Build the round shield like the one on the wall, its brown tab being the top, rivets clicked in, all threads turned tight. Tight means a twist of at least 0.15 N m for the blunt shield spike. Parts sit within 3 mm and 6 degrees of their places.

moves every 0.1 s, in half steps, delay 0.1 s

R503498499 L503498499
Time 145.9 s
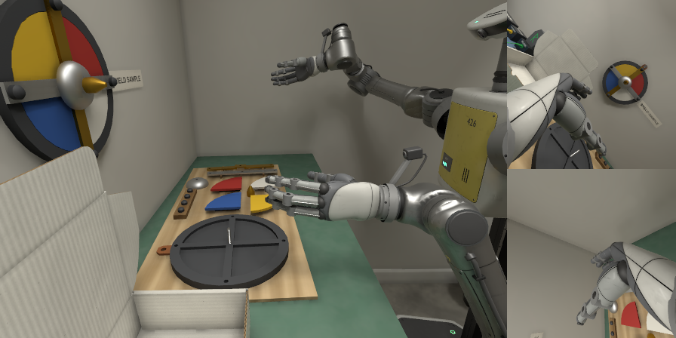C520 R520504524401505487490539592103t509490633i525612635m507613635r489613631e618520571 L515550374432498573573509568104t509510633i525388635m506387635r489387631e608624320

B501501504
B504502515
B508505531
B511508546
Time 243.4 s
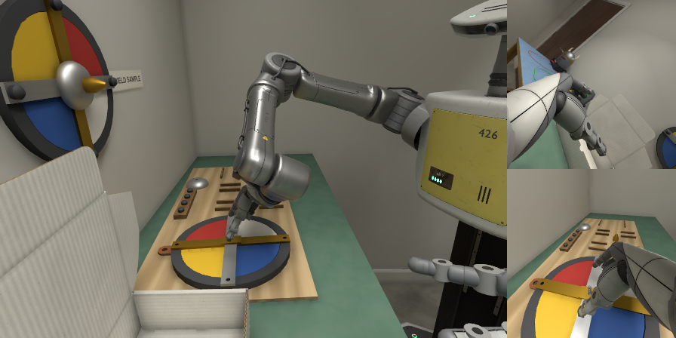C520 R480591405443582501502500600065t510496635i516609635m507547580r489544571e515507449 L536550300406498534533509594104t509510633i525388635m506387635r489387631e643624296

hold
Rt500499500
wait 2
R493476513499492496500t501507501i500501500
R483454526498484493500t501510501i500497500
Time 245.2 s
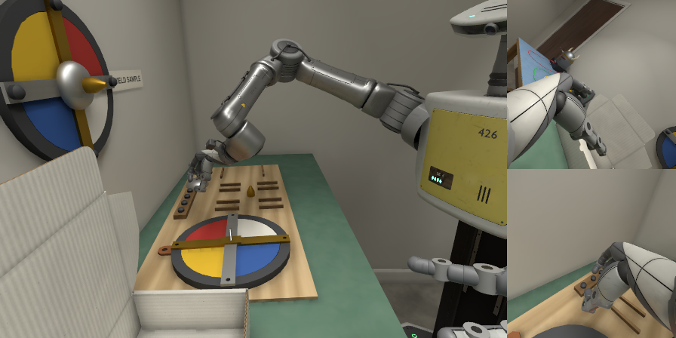C520 R449580444451587491451481585021t515525623i517578624m507547580r489544571e524497489 L536550300406498534533509594104t509510633i525388635m506387635r489387631e643624296

R463512546504480472500t499493500i500499500
R465520541501480473500t500498499i500499500
R472526531497482478500
R482524521498484482500t501505499
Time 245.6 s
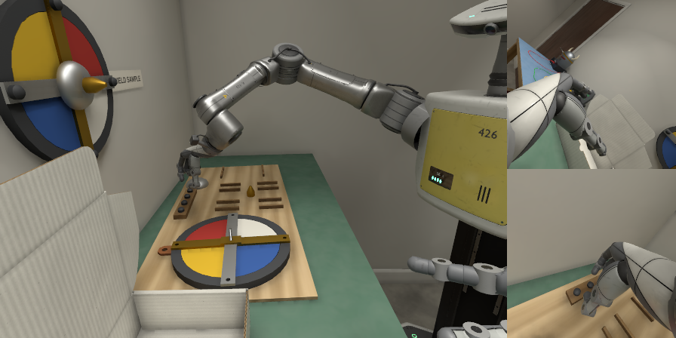C520 R441583453471595489436490576024t515520623i517575624m507547580r489544571e526499496 L536550300406498534533509594104t509510633i525388635m506387635r489387631e643624296

R494514511t500502500i500499500
R499504504499496497500t500504500i500496499m500500499r500500499
R502498501t500501500i500500499m500500501r500499500
Rt500501500i500499500m500500501
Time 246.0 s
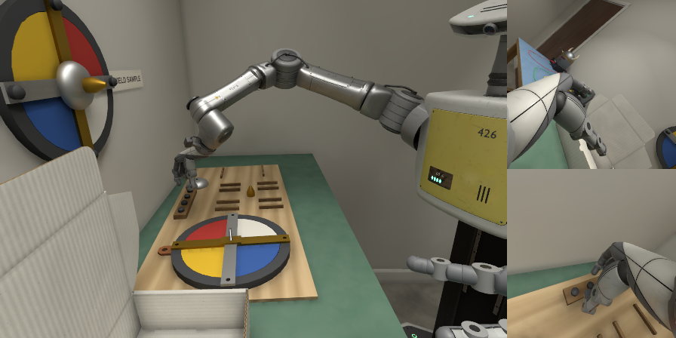C520 R439587456480597486430496571019t515524622i517574624m507547580r489544571e526503499 L536550300406498534533509594104t509510633i525388635m506387635r489387631e643624296

Rt500502500i500502501m500500501r500500501
hold
R504500499
R505500498
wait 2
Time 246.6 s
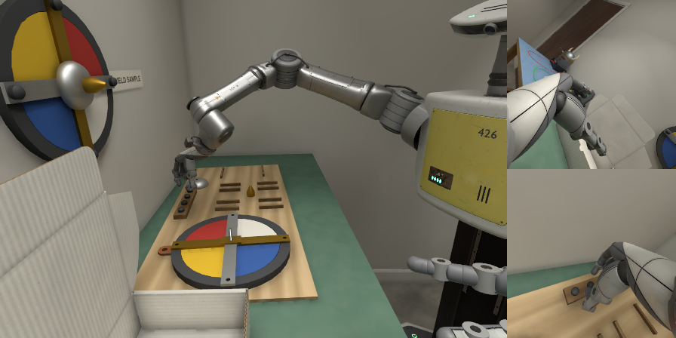C520 R439587456480597485430496571017t516527622i518575624m507547581r489543572e526503499 L536550300406498534533509594104t509510633i525388635m506387635r489387631e643624296

hold
R507486486499508502500t499497500i499503500
R511476470499516504500t499493500i499506500
R516478448499522510500t499492500i499507499e484482448
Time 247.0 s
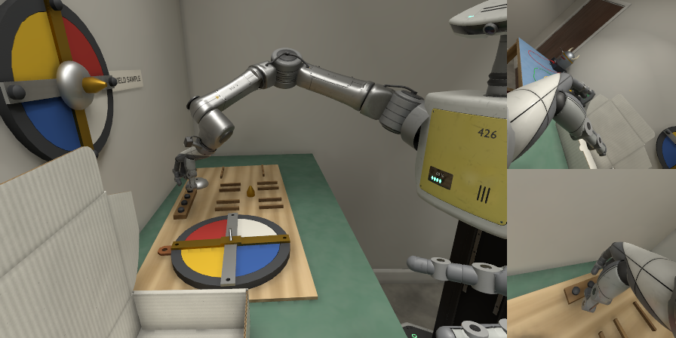C520 R440585454479597486432496574019t516526622i517576624m507547581r489543572e526502498 L536550300406498534533509594104t509510633i525388635m506387635r489387631e643624296

R521490433498526512500
R526496420495530513500
R528498414495532513500i500501500
R529500413495534515500
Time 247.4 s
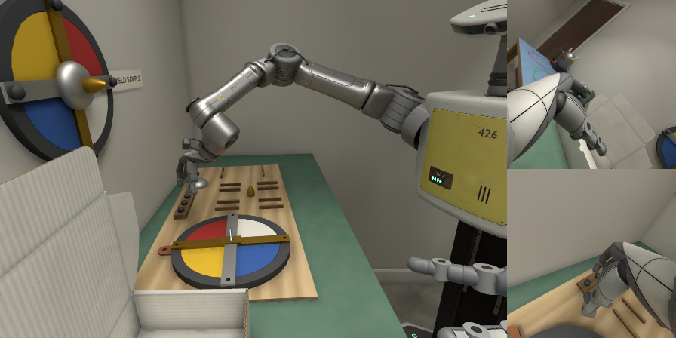C520 R443583440468594488448493585029t515519622i516582623m507547581r489543572e522499487 L536550300406498533533509594104t509510633i525388635m506387635r489387631e643624296

R529500413495534515500
R527502418495532513500
R525504422495532513500
R523514429495532515500
